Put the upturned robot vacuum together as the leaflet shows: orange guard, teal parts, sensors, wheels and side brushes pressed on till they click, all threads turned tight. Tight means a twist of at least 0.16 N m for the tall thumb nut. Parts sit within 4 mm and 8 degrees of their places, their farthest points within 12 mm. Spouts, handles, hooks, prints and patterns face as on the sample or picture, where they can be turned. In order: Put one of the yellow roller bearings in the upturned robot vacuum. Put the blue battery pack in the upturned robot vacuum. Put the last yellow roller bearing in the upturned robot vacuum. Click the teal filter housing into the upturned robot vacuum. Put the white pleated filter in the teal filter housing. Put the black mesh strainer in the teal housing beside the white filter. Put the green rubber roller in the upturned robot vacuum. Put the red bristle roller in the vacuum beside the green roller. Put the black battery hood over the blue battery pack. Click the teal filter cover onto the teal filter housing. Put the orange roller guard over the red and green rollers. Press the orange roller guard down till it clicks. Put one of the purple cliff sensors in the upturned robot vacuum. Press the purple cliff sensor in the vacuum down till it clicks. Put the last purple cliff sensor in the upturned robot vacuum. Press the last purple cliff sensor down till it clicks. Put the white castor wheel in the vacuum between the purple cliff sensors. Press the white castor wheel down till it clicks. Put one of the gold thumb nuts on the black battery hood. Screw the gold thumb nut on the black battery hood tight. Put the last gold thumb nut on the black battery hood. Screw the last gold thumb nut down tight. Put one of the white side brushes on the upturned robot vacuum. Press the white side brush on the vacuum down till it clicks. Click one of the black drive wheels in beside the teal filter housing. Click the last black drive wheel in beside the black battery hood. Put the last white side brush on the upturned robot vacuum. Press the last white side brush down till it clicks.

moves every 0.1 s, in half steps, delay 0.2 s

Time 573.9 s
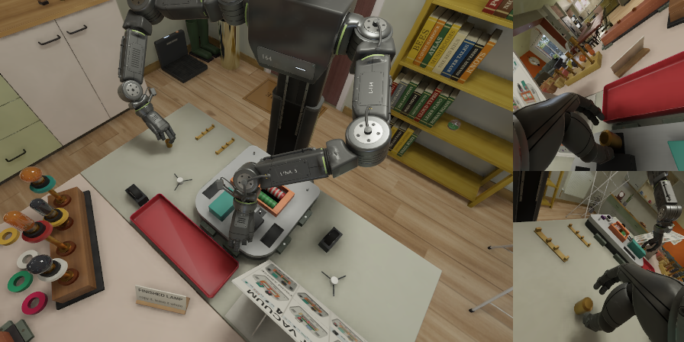C555 R421687419500600500583500444040t512513604i520566605m505566605r492534556l482533550e413599487 L494679317500600500516500599040t509491604i520439605m506438605r491466556l482467550e569606349

Lt502491500
Lt503490500
Lt503489499
Lt504488499
Lt504487499
L507500493t504486498
L513500488t505485498
L512498482t505484498
L509498477t504483497
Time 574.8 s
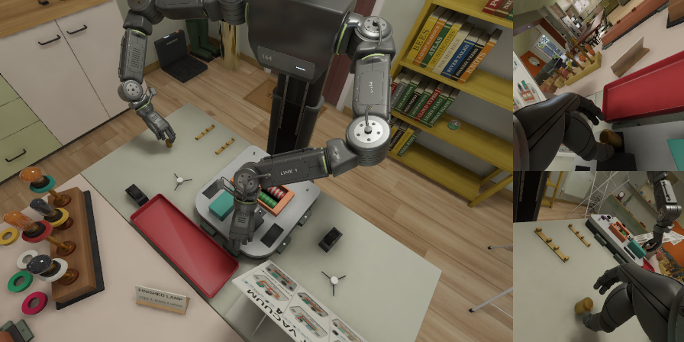C555 R421687419500600500583500444040t512513604i520566605m505566605r492534556l482533550e413599487 L495679317500600500517500599038t511489605i520439605m506438605r491466556l482467550e569607349

L501498474t503482497
L491498477t505482497
L480498483t507484497
L473498493t507493499
L476498503t501504501
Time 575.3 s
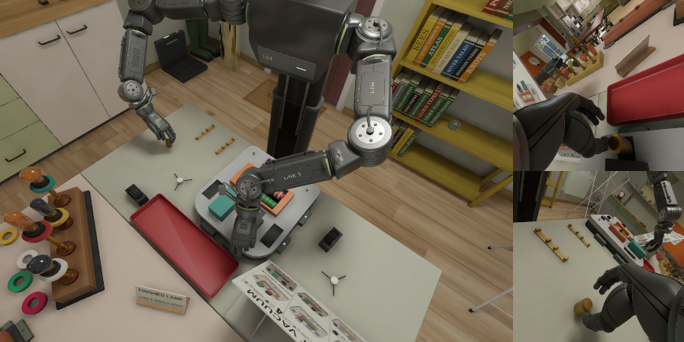C555 R421687419500600500583500444040t512513604i520566605m505566605r492534556l482533550e413599487 L495679313500600500517500599023t512473602i520439605m506438605r491466556l482467550e569607349

L483498510t498511503e478500505
L492498515t497512502e484496502
L498498516
L505500520t498507501
L513500522t497509501
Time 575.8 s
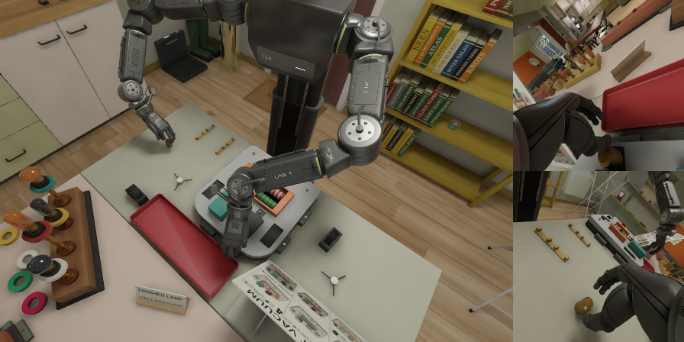C555 R421687419500600500583500444040t512513604i520566605m505566605r492534556l482533550e413599487 L490679314500600499516500599025t515476604i520439605m506438605r491466556l482467550e565607350

L523500521t496511501
L530500514t494513502
L533500504t492513501
L531500494t490509500
L522500485t490503499
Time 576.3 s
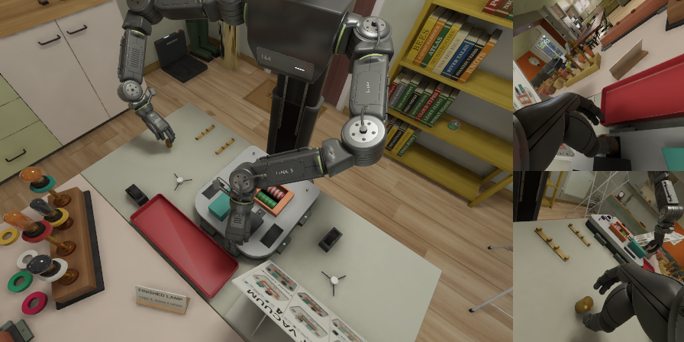C555 R420687419501600500583500444040t512513604i520566605m505566605r492534556l482533550e413599488 L492679317500600499516501599033t519484605i520439605m506438605r491466556l482467550e567606349

L512500480t494498500
L499498480t501494500
L490498483t503493500
L482498486t505492500
L477498491t507490500
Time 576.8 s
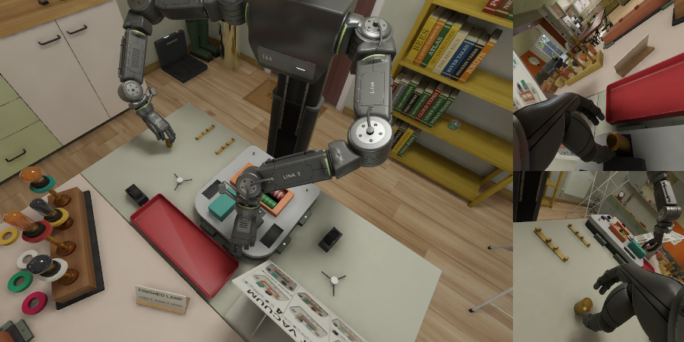C555 R421687419500600500583500444040t512513604i520566605m505566605r492534556l482533550e413599487 L496679314500600500516500599039t507490604i520439605m506438605r491466556l482467550e570606349

L475498497t510488500
L474498505500498502500t514487500
L480498515t515489500
L486498520t520489500
L493498525t523489500
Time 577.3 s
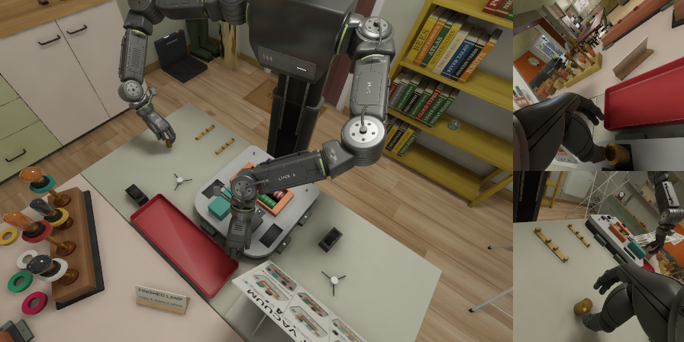C555 R421687419500600500583500444040t512513604i520566605m505566605r492534556l482533550e413599487 L492679313500600500517500599035t500486603i520439605m506438605r491466556l482467550e566607349

L499498526t526491500e502494498
L505498524t527493499
L509498519t528497499
L504498514t527501500
Lt525504500
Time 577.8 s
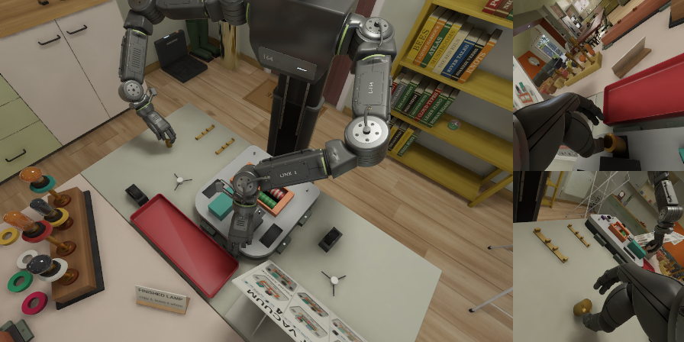C555 R421687419500600500583500444040t512513604i520566605m505566605r492534556l482533550e413599487 L494679316500600500516500599023t505474602i520439605m506438605r491466556l482467550e567606349

L491498511t523507500
Lt522509500
Lt522511500
L487498512t522512500
L493498505t522514500
L498498498t522515501
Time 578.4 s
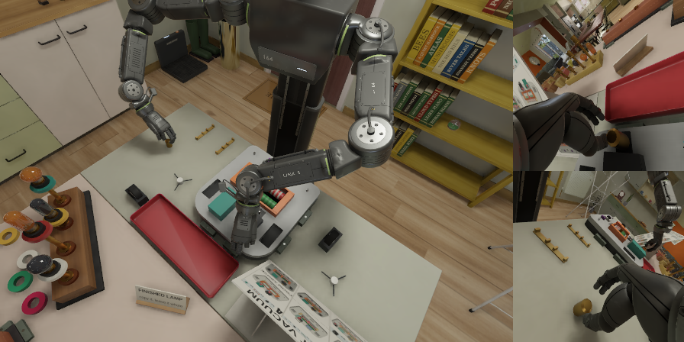C555 R421687419500600500583500444040t512513604i520566605m505566605r492534556l482533550e413599487 L496679316500600500516500599022t511473602i520439605m506438605r491466556l482467550e569606349

L503498492t521516501
L507496489t520515500
L503484494t517514500
L498470500
L490464517t511510500
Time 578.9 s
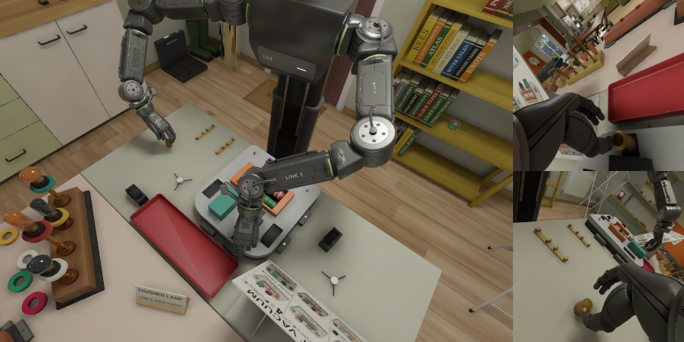C555 R421687419500600500583500444040t512513604i520566605m505566605r492534556l482533550e413599488 L497679313500600500516500599031t518482604i520439605m506438605r491466556l482467550e571606348

L485470536t509507499
L480484547t507504499
L482498547t491494501
L490506534t488491501
L498508516t489491500
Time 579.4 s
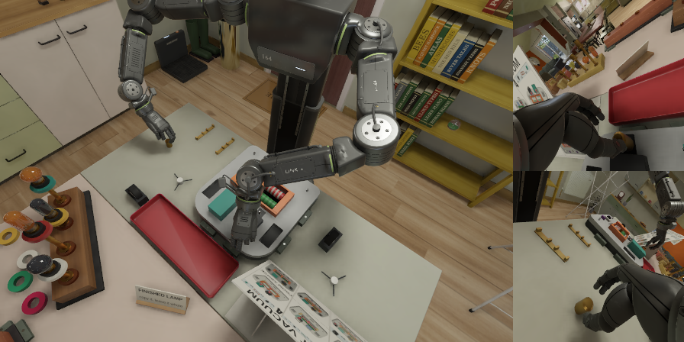C555 R420687420500600500583500444040t512513604i520566605m505566605r492534556l482533550e413599488 L495674317500600500516500599042t529493604i520439605m506438605r491466556l482467550e571604348

L503506506t492495499
hold
Lt497499500
hold
hold
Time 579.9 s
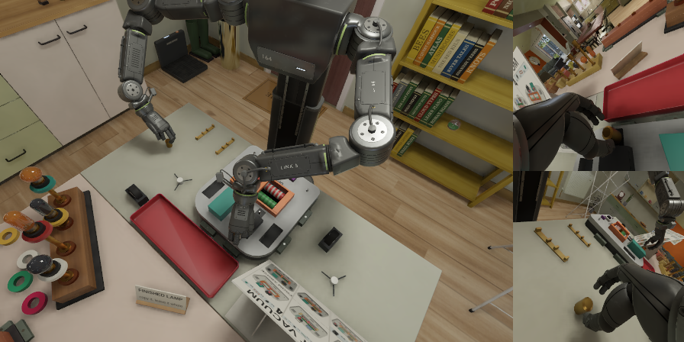C555 R421687419500600500583500444040t512513604i520566605m505566605r492534556l482533550e413599487 L494675321500600500516500599033t514484604i520439605m506438605r491466556l482467550e570605348

hold
hold
hold
L506500501
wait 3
L502512502500502500500t500498500i499502500m500502500e492500501
L500524502500504500500t500495500i499505500m500505500
L500526502
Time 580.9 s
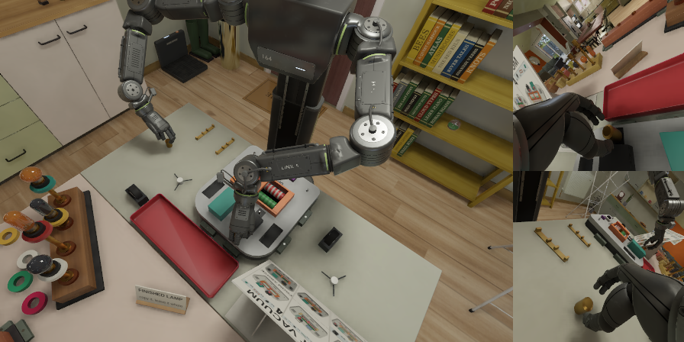C555 R421687419500600500583500444040t512513604i520566605m505566605r492534556l482533550e413599487 L494676321500600500516500599032t513483605i520439605m506438605r491466556l482467550e570605348

L502518502t500495500i500505500m500505500
L502508502500500500500t500496500i500505500m500505500
Lt500496500i500505500m500505500
Lt499496500i500501500m500505500
L502498502500504500500t500496499i500503499m499503499
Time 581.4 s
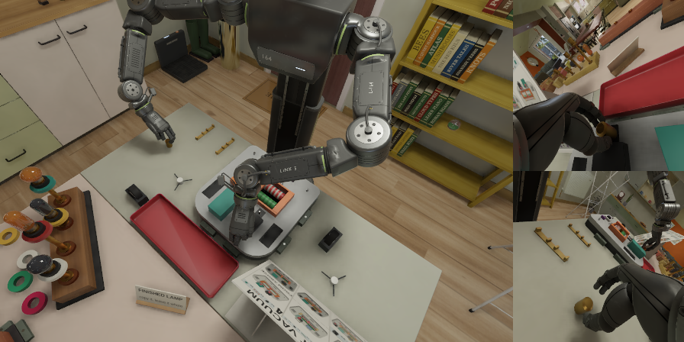C555 R421687419500600500583500444040t512513604i520566605m505566605r492534556l482533550e413599487 L494680321500600500518500598020t513477605i520445605m506445605r491466556l482467550e569606349

L502498502500524500500t501485495i499508497m499507496r500500498l500500499
L504500501500546500500t502480492i499511496m499509495l500500498
L504498501500562500500t502481493r500500497
L504498499500566500500i498510497m500510496l501500498e537480493
L502498500500562502500t499479492i498512496m500511496r500500498l501500498
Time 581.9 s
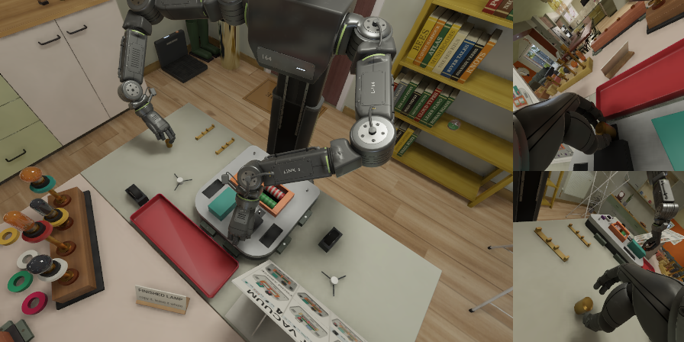C555 R421687419500600500583500444040t512513604i520566605m505566605r492534556l482533550e413599487 L494680321500600500533500594015t515474604i520447605m505447605r491466554l482467548e571606348

L502496502500552502500t498477491i498514496r500500498
L502496502500534502500t497476490i498514495m500511495r500500498l500500498
Lt497474489i498515495m500512495r500500498
Lr500500498l500500498
Lr500500498
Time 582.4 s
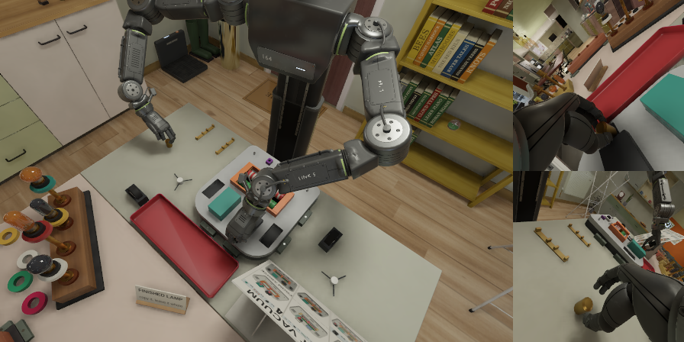C555 R421687419500600500583500444040t512513604i520566605m505566605r492534556l482533550e413599487 L494680321500600500566500575014t517474604i520447605m505448605r492467551l482467546e578603347

Lt496474489r500499498l500499498
L503498504500506500500
L503498504500526500500
L503500504500550498500e499474496
L501500506502564500500r500499499l500499499
L501500506502566500500
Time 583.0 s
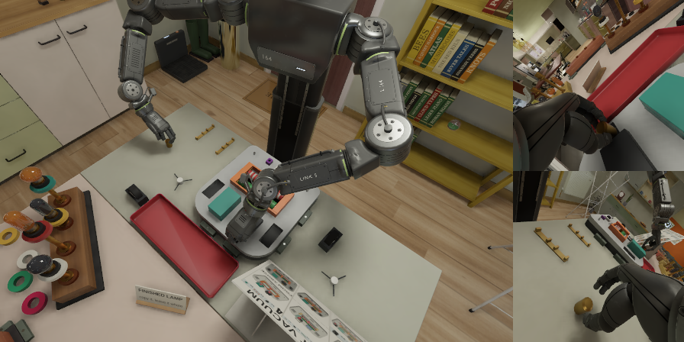C555 R421687419500600500583500444040t512513604i520566605m505566605r492534556l482533550e413599487 L494680321500600500570500572014t514474604i521447605m506449605r492466548l482466543e578602347

L501498506500560500500e481474496
L501498506498554500500e490496499
L501498506498546500500
L501498508500540500500i496516494m499510495r500499499
L503498508500526500500
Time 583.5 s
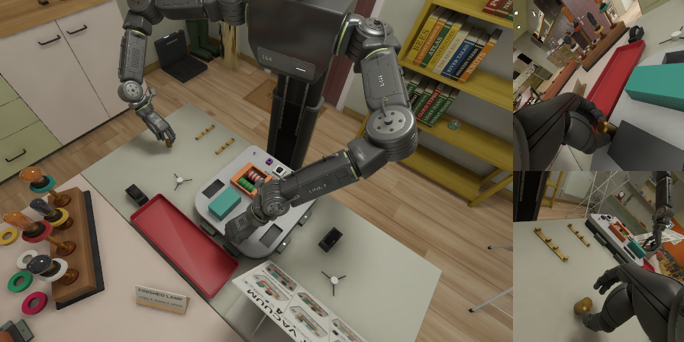C555 R421687419500600500583500444040t512513604i520566605m505566605r492534556l482533550e413599487 L494680320501600500594499535013t514474604i521446606m505450605r492465547l482465542e577596346

hold
hold
hold
L501498508502502500500
Lt496476489i500518493
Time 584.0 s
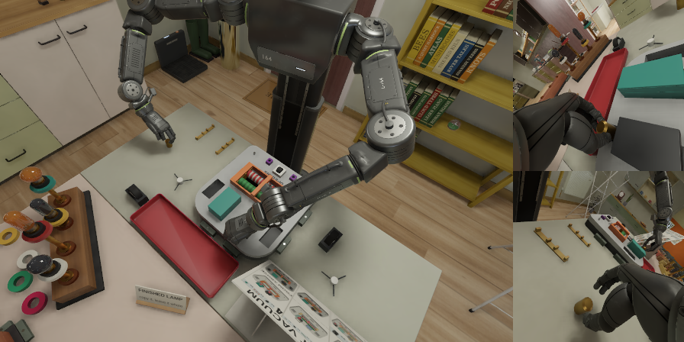C555 R421687419500600500583500444040t512513604i520566605m505566605r492534556l482533550e413599488 L494680320500600499598500518013t515473604i518445606m504451605r492464547l482465542e578599347

hold
hold
Lt496481493i498513496m500506497
L503496508t499494498i498504499m501502499
L503494506t500501500i499499500m501500500
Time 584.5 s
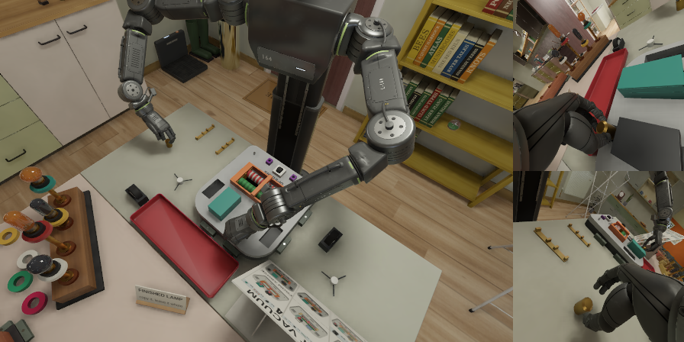C555 R421687419500600500583500444040t512513604i520566605m505566605r492534556l482533550e413599487 L494680320500600500598500518012t515473604i522446605m504451605r492464547l482465542e578600347

L503492506t500502500i499498500m501499500
L501488506t500502500i499498500m500499500
L503484506t500502500i499498500m500498500
Lt500505500i499495500m500493499r500501501l500500501
Lt499508500i499495500m501490499r500503503l500501503
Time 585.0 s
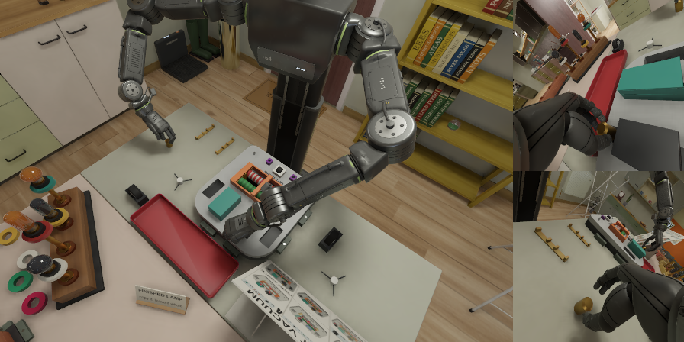C555 R421687419500600500583500444040t512513604i520566605m505566605r492534556l482533550e413599487 L494679321500600500598500517019t515476604i520443606m504447606r492464547l482465542e578599346

Lt498506500m501490498r500501505l501502505
Lm501496500r500501504l500501503
Ll501502503
R502502502t500502500i500497500m500498500 L502496502t499503500i501498499m500499501r500499503l501501502
R502514502t500505500i500495500m500495500 L502488502t500504500i501497499m500497500r500500504l501501502
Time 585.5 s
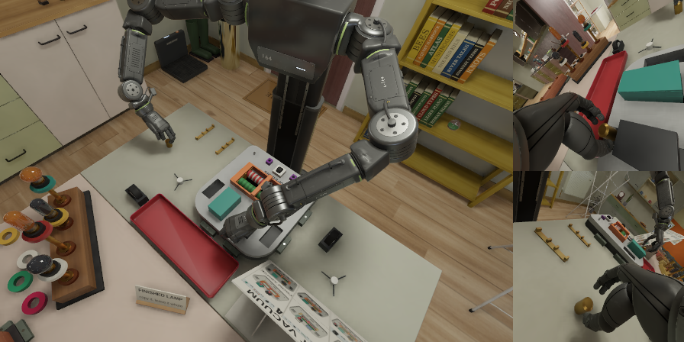C555 R421687419500600500583500444040t512513604i520566605m505566605r492534556l482533550e413599487 L494678321501600500598499517033t513483604i519438606m505437605r492466551l482466546e579598346

R504526501500498502500i500495500 L506478501500498500500m500497500r500500503
R504530501i500495500m500495500 L520464495500492500500i500498500l500500501
R504524501t500503500i500495500m500495500 L539454487500484500500l500500501
R502512502t500503500i500495500m500495500 L568460477500468500500l500500501e550448497
Rt500503500i500495500m500495500 L591474468500456502500
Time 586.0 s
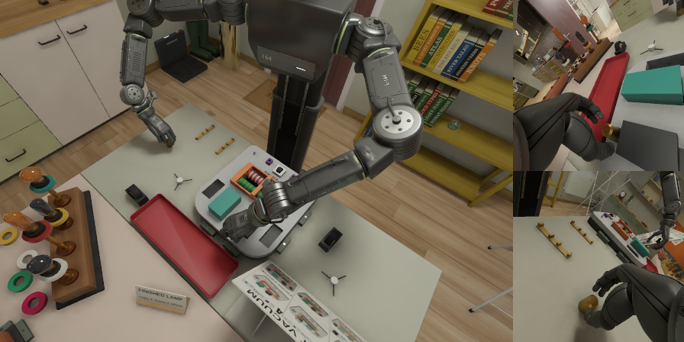C555 R421692419500600500583500445030t512518604i520560605m505560605r492534556l482533550e413600486 L496674320501600500598499520040t513487604i520435605m505434605r492466555l482468549e580596346

Rt500503500i500495500m500495500e499504496 L608494464500448502500e580484510
Rt500503500i500495500m500495500 L614508459500446500500e587508515
Rt500504500i500495500m500495500 L614520459500444500500
Rt500504500i500495500m500495500 L612526459500446500500
Rt500501500i500499500m500499500 L612530459500446500500
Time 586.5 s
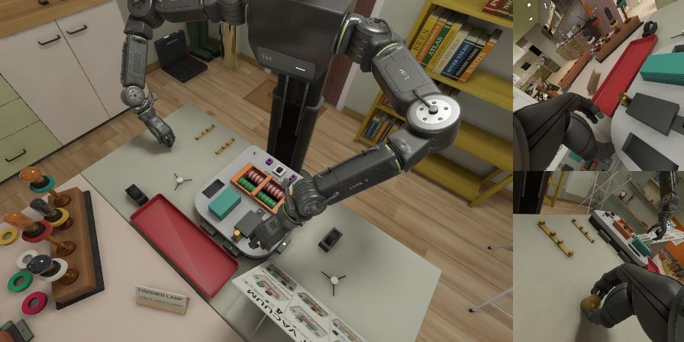C555 R421693419500600500583500445019t513521604i520553606m505553605r492534556l482533550e413601485 L516671313500600500586500551040t513487604i520435605m505434605r492466555l482468550e595590347

Rt501506499i499497499m500499499r500500499l500500499 L610534459500446500500
R502492500t501511497i499495498m500497498r500500498l500500498 L610536459500446500500
R506482497t501514496i499493497m500494497r500500497 L610536459500446498500e545522522
R520470483l501500498 L610536459500446498500e537516519
R540462468500498500500t501513496i499492497m500493497r500500498l501500498 L608534460498448498500e528516516
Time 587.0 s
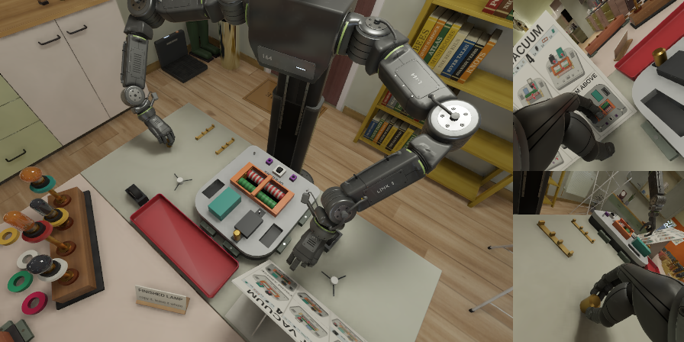C555 R421692419500600500583501445016t513523604i520552606m505551605r492534554l482533549e413601485 L539678304500600501559500581040t513487604i520435605m505434605r492466555l482468550e611596352

R564460447500496500500r500500498 L600532465498452500500
R582460431500494500500r500500498l500500498 L593530468498456500500
R594462419498492500500i498492498m499494498r500500498l500500498e492498439 L575530474500464500500
R600460416498492500500 L556528481500472500500
R600460416500492498500t502513497r500500498l500501498 L533524488500484498500
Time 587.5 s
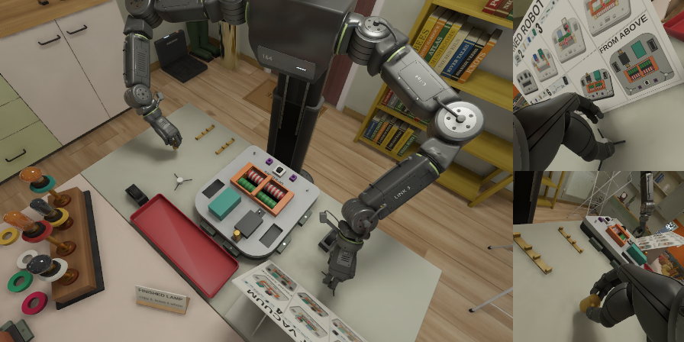C555 R432685410499600501585501447015t512523604i521551605m506551605r492533551l482533546e412600482 L561685296500600500525500597040t513487604i520435605m505434605r492466555l482468550e618600356

R600460416500492498500 L514518496
R600460416500492498500
R600460416498492500500r500501499l500501499 L501504504
R600460416498492500500e518496393
R600460416498492500500e524488390
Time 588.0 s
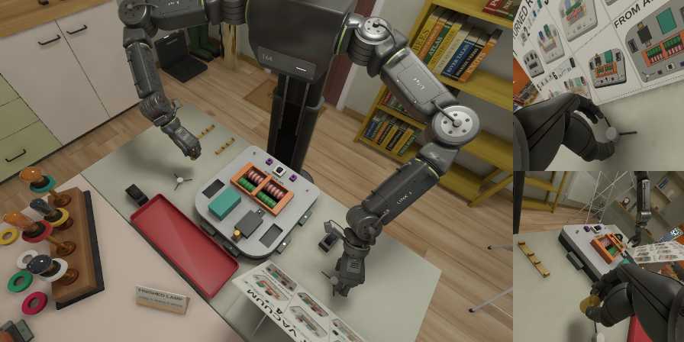C555 R454676391500600501588501452015t513523604i520551606m505550605r492533549l482534544e411600465 L567690293500600500516500599040t513487604i520435605m505434605r492466555l482468550e618602357

R600460416500492498500 L500498502
R600462416500492498500t501514496r500501499l500501499
R600464416
R600472416498494500500e558496391
R602480416498492500500e569498392
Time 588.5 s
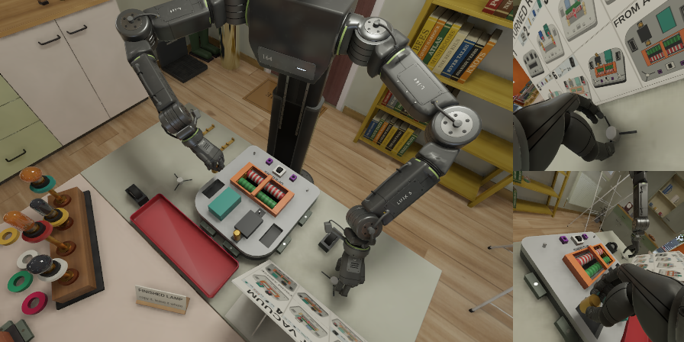C555 R475668372500600501591501458015t513523604i520551606m505550605r492535548l482535543e417599442 L567690293500600500516500599040t513487604i520435605m505434605r492466555l482468550e618602357

R602490414498492500500r499501499e579504395
R602496414498492500500
R598502417498492498500
R585516428
R569532443498496498500
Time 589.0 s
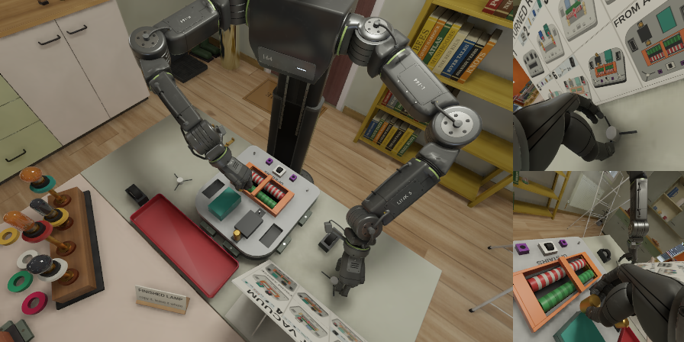C555 R497665353499600501593501463015t513523604i520551606m505550605r491536547l482535543e432599419 L567690293500600500516500599040t513487604i520435605m505434605r492466555l482468550e618602357

R551542459498496500500
R535542471
R518534484
R507524495e519512493
R500512502
